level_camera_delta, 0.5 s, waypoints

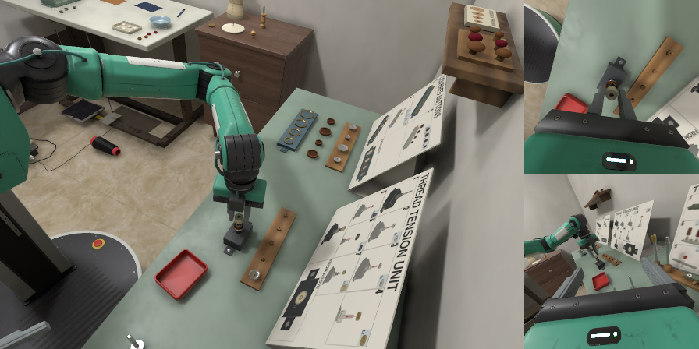R -242 488 84, 81 7 58, 56 17 -81, 110. L -8 600 430, 0 100 0, 99 0 -13, 25. Camera 695, 6 72 69, 100 -8 0

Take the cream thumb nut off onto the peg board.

R500500500 L500501500500622500504
